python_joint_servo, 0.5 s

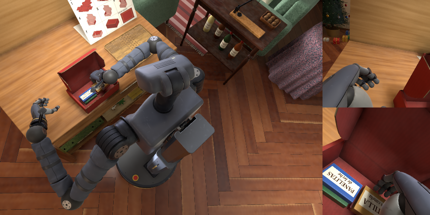R joints 72 13 -93 109 34 -89 89, 466 58 839, 0 0 -100, 99 13 0, 58, tips 15 8 124, 21 81 125, 4 81 125, -13 81 122, -28 77 109. L joints -17 50 24 124 71 -56 48, 465 322 930, 24 -70 -67, -94 -33 0, 50, tips 15 -15 124, 21 -80 126, 4 -79 125, -12 -80 122, -28 -81 109. Torso joints 644. Base. Camera -91 286 1917, 18 -36 -91, -66 -73 16
right.servo_j([1.258, 0.229, -1.616, 1.903, 0.600, -1.551, 1.557])
right.gripper.move(0.058)
right.move_thumb(0.015, 0.008, 0.124)
right.move_index(0.021, 0.081, 0.125)
right.move_middle(0.004, 0.081, 0.125)
right.move_ring(-0.013, 0.081, 0.122)
right.move_little(-0.028, 0.077, 0.109)
left.servo_j([-0.290, 0.866, 0.426, 2.165, 1.237, -0.981, 0.831])
left.gripper.move(0.050)
left.move_thumb(0.015, -0.015, 0.124)
left.move_index(0.021, -0.080, 0.126)
left.move_middle(0.004, -0.079, 0.125)
left.move_ring(-0.012, -0.080, 0.122)
left.move_little(-0.028, -0.081, 0.109)
torso.move(0.644)
base.move(0.000, 0.000, 0.000)

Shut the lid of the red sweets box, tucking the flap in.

right.servo_j([1.411, 0.206, -1.487, 2.035, 0.715, -1.695, 1.553])
right.gripper.move(0.068)
right.move_thumb(0.015, 0.005, 0.124)
right.move_index(0.021, 0.088, 0.125)
right.move_middle(0.004, 0.088, 0.125)
right.move_ring(-0.013, 0.088, 0.122)
right.move_little(-0.028, 0.090, 0.109)
left.servo_j([-0.291, 0.865, 0.427, 2.164, 1.238, -0.981, 0.829])
left.move_little(-0.028, -0.082, 0.109)
